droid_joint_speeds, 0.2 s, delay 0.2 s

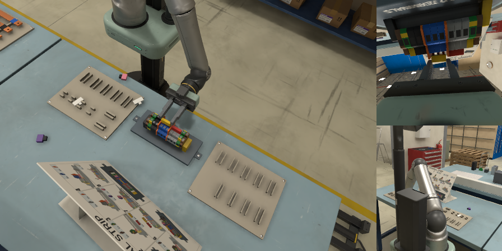R joints -59 48 15 110 68 -86 -21, 418 454 109, 99 2 -10, -1 100 6, 34. Torso joints 478. Base. Camera 811 676 840, -48 -18 -86, -52 85 12

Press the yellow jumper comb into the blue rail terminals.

[-0.01, 0.03, -0.01, -0.02, 0.00, 0.01, -0.03, 1.00, 0.000, 0.000, 0.000, 0.00]
